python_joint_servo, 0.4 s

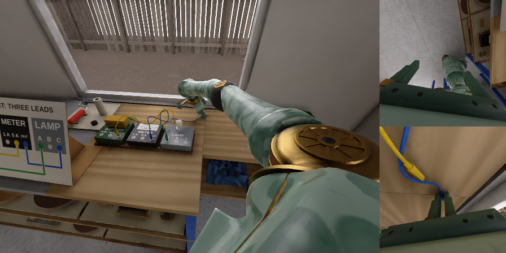R joints 86 47 -107 29 109 -91 138, 504 -652 15, -24 -39 -89, 85 -53 1, 10. L joints 146 47 -123 91 162 -119 75, 489 311 333, -6 0 -100, 0 -100 0, 110. Torso joints 277. Base. Head -52 41. Camera 143 -66 521, 47 -59 -65, -79 -62 0
right.servo_j([1.508, 0.820, -1.859, 0.507, 1.897, -1.595, 2.400])
right.gripper.move(0.010)
left.servo_j([2.550, 0.824, -2.153, 1.580, 2.822, -2.070, 1.318])
left.gripper.move(0.110)
torso.move(0.277)
base.move(0.000, 0.000, 0.000)
head.move(-0.903, 0.713)

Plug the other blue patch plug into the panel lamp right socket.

right.servo_j([1.568, 0.894, -1.864, 0.641, 1.877, -1.644, 2.455])
right.gripper.move(0.000)
left.servo_j([2.552, 0.825, -2.153, 1.581, 2.822, -2.071, 1.318])
